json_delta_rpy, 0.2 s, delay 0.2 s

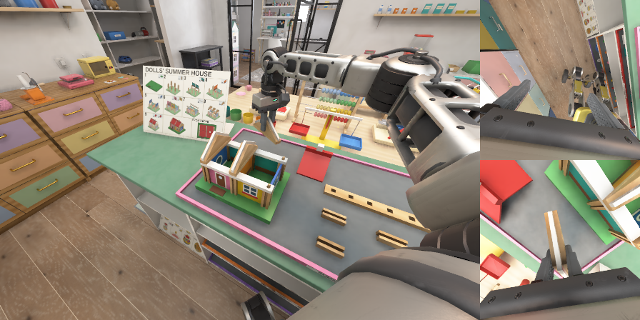R 546 -345 134, 1 0 -100, -8 100 -1, 21. L 243 322 318, 0 0 -100, 0 -100 0, 110. Base. Head -25 42. Camera 116 -35 437, 67 -31 -67, -42 -91 0

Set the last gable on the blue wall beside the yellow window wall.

{"right": {"position": {"x": -24.0, "y": 9.7, "z": 15.7}, "rotation": {"roll": 0.1, "pitch": 0.2, "yaw": -7.0}, "grip": 0.00}}
